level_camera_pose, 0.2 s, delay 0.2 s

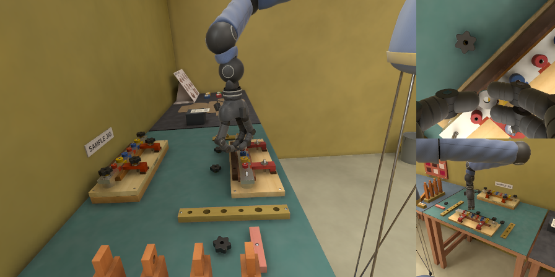R 63 330 731, 0 100 1, 79 0 62, 10, tips 0 -19 159, 15 11 160, -15 17 160. Camera 426, -3 36 93, 100 9 0
R516582433500600501579500562010t500500500i500500500m500500500

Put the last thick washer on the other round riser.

R519585410500600500581500559000t500505497i500496498m500497499
